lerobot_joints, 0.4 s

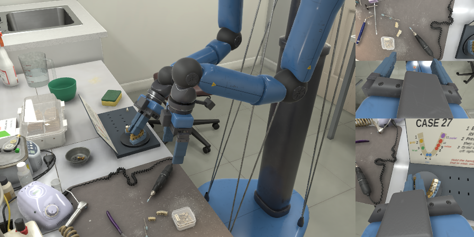R joints -14 -11 95 1 -38 -1, 505 -107 71, 70 18 -69, 26 -97 0, 9. L joints -8 4 109 0 -102 -3, 482 157 164, 17 -3 -98, -19 -98 0, 94. Torso joints 754. Base. Camera 795 811 716, -38 -76 -53, -89 45 -1
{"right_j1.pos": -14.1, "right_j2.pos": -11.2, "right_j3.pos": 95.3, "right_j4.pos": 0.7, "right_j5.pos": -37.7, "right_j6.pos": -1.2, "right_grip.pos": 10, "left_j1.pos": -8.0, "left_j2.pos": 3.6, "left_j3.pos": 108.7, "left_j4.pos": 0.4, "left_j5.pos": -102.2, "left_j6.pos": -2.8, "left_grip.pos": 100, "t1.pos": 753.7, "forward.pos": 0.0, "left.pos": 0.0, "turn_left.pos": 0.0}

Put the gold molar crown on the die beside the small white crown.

{"right_j1.pos": -14.0, "right_j2.pos": -10.9, "right_j3.pos": 93.5, "right_j4.pos": 0.9, "right_j5.pos": -36.8, "right_j6.pos": -1.5, "right_grip.pos": 0, "left_j1.pos": -8.0, "left_j2.pos": 3.8, "left_j3.pos": 108.4, "left_j4.pos": 0.4, "left_j5.pos": -102.2, "left_j6.pos": -2.8, "left_grip.pos": 100, "t1.pos": 753.2, "forward.pos": 0.1, "left.pos": 0.1, "turn_left.pos": 0.0}
